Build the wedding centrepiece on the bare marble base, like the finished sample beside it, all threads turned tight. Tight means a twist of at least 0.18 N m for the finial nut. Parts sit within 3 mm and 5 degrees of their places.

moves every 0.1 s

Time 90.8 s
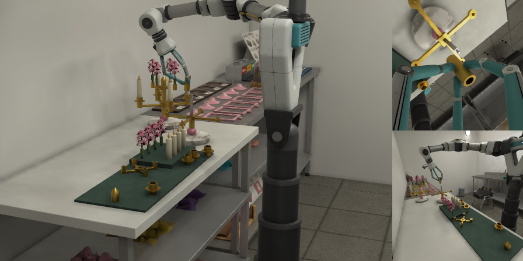C515 R487616874549587508587451506017t500489698i515509699m486508699e537535841

R517502517496497496500
R511506510498498497500
hold
hold
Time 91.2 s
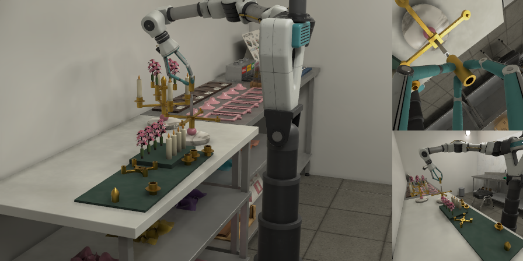C515 R491618878551585507585448510017t500489698i515509699m486508699e536537842

hold
hold
R500502498500500498500
R499506497500500496500
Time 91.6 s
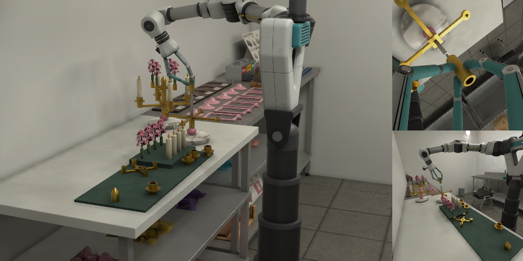C515 R491618878552585507584447510017t500489698i515509699m486508699e536537841

R499510497500500496500
R499511497
R501512498
R502511498
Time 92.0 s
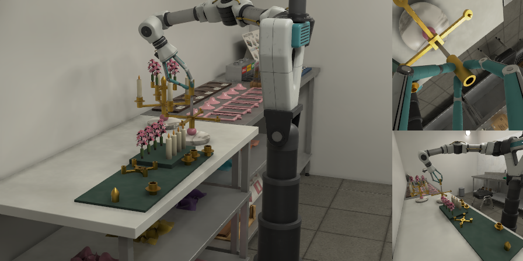C515 R491622878555583507583445510017t500489698i515509699m486508699e532540840

R502510498
R501512498
R501522498
R500534498
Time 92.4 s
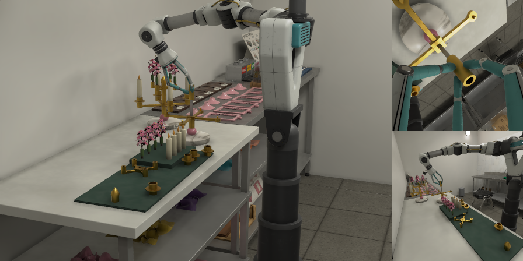C515 R491627878555583507583445510017t500489698i515509699m486508699e532543840

R501544498
R501546498
R501537498
R501524498
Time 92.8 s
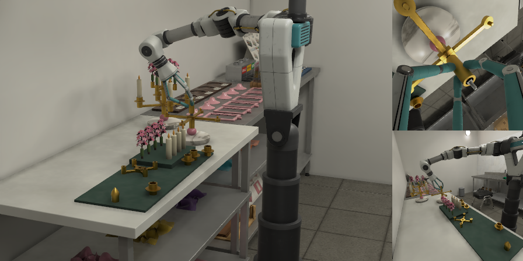C515 R491643878555583507583444510017t500489698i515509699m486508699e529552838

R501511498
R501504498
hold
hold
Ri487497496m513498496
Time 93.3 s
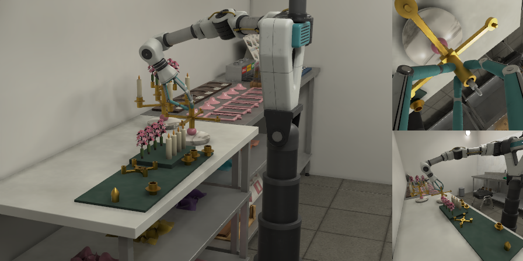C515 R490645878555583507583445510017t500490698i515509699m486509699e528553838

Ri496499499m504499499
Rt500499500i501500500m499500500
Rt500498500i501500500m499500500
Rt500497500i501501500m499501500
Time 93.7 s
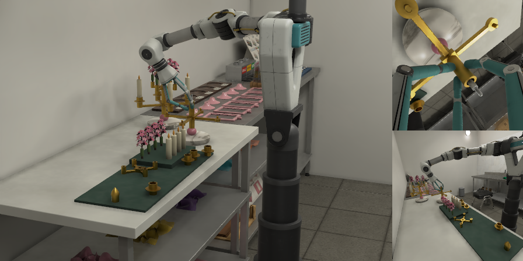C515 R490645878555583507583445510020t500489698i517510699m484509699e528554838

Rt500497500i501501500m499501500
Rt500493500i504503500m496503500
Rt500486501i509506500m491505500
Rt500482501i513508500m487508500
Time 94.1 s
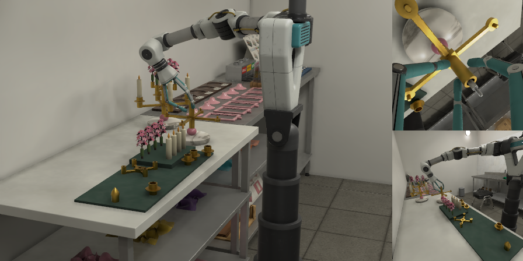C515 R490645878555583507583445510041t500475699i524515699m477514699e529554838

Rt500485501i511506500m489506500
Ri506503500
Rt500496500i501500500
R500496498
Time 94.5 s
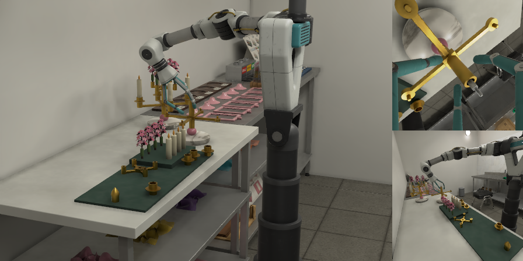C515 R490645878555583507583445510061t500463699i532519699m468518699e529553838

R495488497
R489479496
R486474496
R487474495
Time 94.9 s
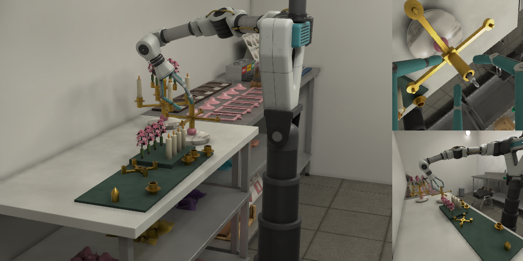C515 R487639878555583507583445510061t500463699i532518699m468518699e526552837

R490478492500499500500
R492482486499498501500
R492485475497496502500
R489488463496494503500
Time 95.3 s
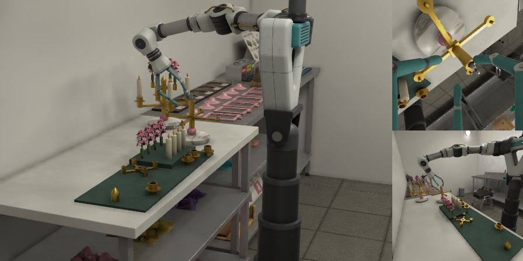C515 R483634873553584507583446513061t500463699i532518699m468518699e526548836

R485490451494491505500e508484504
R482492441492487507500e509484505
R480493436491486508500e506485503
R479494433491486508500e503491501
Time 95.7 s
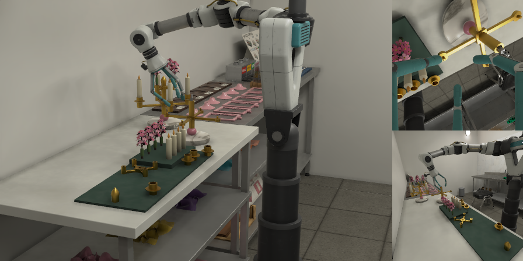C515 R477632854546589507584454529061t500463699i532518699m468518699e529542838

R479495433492487507500e498495498
R478496433492488507500e495496496
R478496433492488507500e491497494
R478496433493487507500e490499493
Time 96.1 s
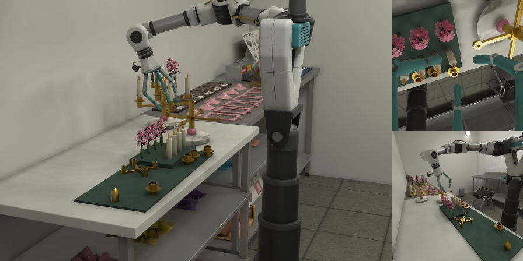C515 R470631835539592506582463543061t500463699i532518699m468518699e528539837

R478496433493487507500e487500491
R478497433494487507500
R478497433494487507500
R479497433494487507500
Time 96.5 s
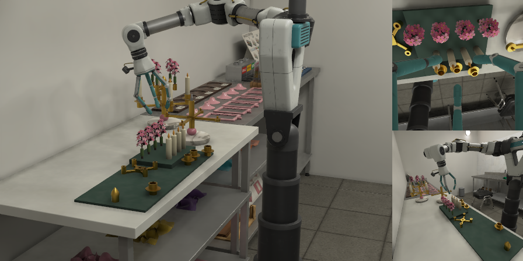C515 R461630810530595504576474560061t500463699i532518699m468518699e523539833

R479498433495487507500
R479500433495486508500
R479506434495485508500
R480514437495484509500
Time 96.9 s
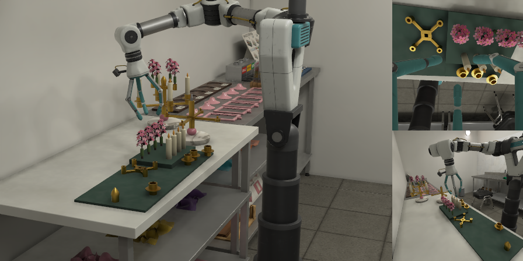C515 R453632788521598503566484573061t500463699i532518699m468518699e516540827

R482527442495482510500e481512483
R485539450495481510500e483519485
R489550461496481510500
R493558472497482510500
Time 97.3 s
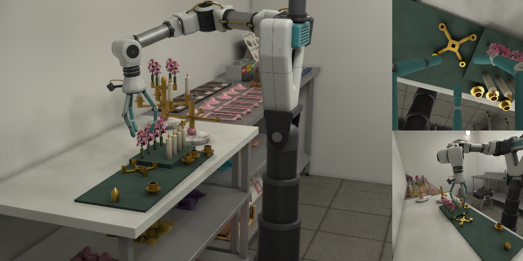C515 R448643773511599502553493585061t500463699i532518699m468518699e509545821

R497560483497484509500
R500558491498487508500
R501548496499490506500
R501537498499493505500
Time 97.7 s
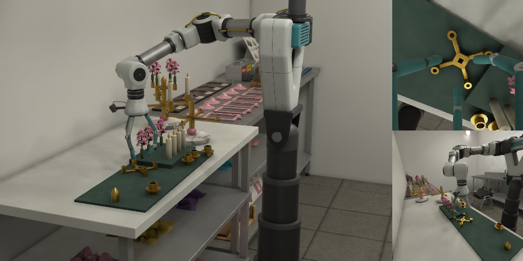C515 R446664769501600500537499593061t500463699i532518699m468518699e509555821

R501522499
hold
hold
hold
hold
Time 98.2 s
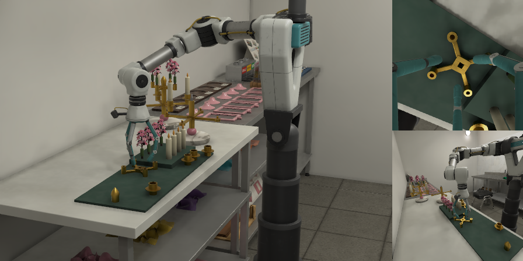C515 R446668769499600499535501594061t500463699i532518699m468518699e509559821

R500506499t500505500i496498500m504498500
R500513499501500500500
R500519499t500505500i496498500m504498500
R501521499t500505500i496498500m504498500
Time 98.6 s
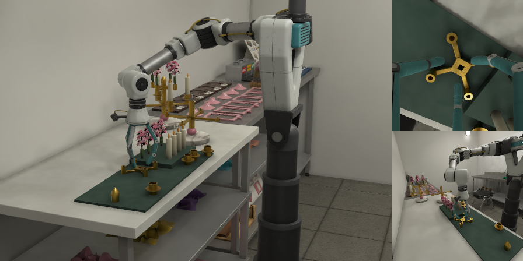C515 R446672769500600500535500594052t500468699i528516699m472516699e509561820

R501517499t500505500i496498500m504498500
R501512498t500505500i496498500m504498500
Rt500505500i496498500m504498500
Rt500505500i496498500m504497500
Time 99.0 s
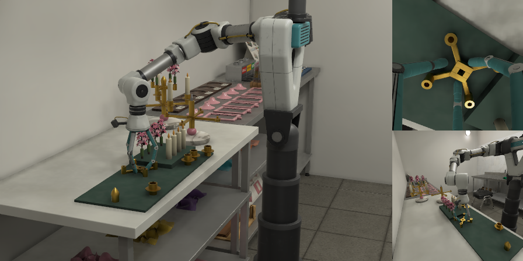C515 R446677769500600500535500594040t500475699i523514699m477514699e508564819

R500500499t500505500i496498500m504497500
Rt500504500i496498500m504498500
Rt500504500i501500500m500501500
Rt500504500
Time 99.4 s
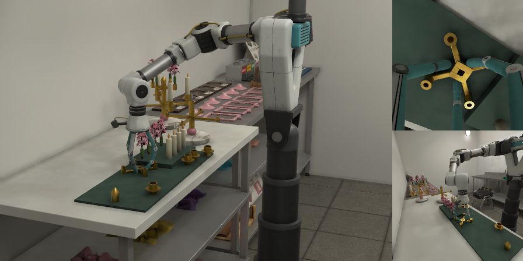C515 R446677769499600500535500594032t500481699i521512700m479512700e508564819

Rt500504500
Rt500504500
Rt500504500
Rt500504500
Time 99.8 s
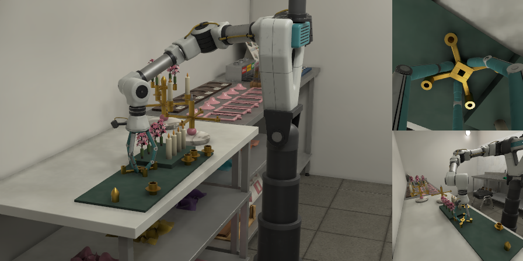C515 R446677769499600500535500594030t500486699i522513699m478513700e508564819

R501496499t500502499i497498499m503498499
R501486499t500504498i491495498m509495498
R501472499t500508497i486493496m514492496
R500456499t500508497i486493496m514493496e504474508
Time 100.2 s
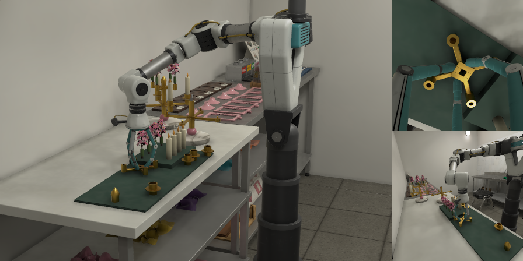C515 R446674769499600500535500594024t500490698i521510699m480511699e509562820

R501443498i487494496e506467510
R501433500t500506498e506462510
R502429501500500499500i486494496
R504428506
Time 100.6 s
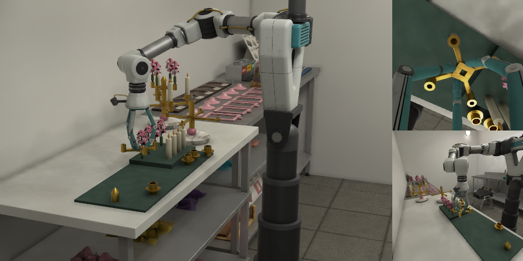C515 R446657770499600500535500594023t500491698i521510699m480510699e511550823

R507430512i486495496
R512436523
R517443534
R522455546m514495496
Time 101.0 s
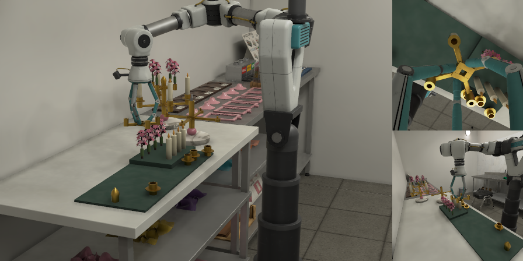C515 R449632777500600500535500594023t500491698i520510699m480510699e518539829

R525465553e545485531
R528477559e548491531
R529486561500499500500e549496529
R530492563
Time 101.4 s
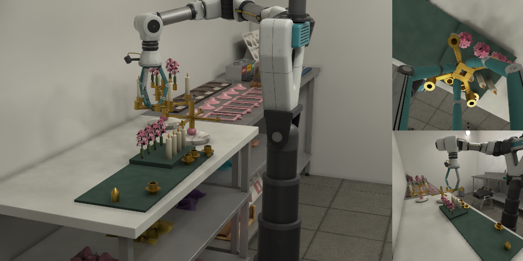C515 R457623796499600500535500594023t500491698i520510699m480510699e534535840

R529495563
R530496563t500505499m515496496
R530496563
R530496563
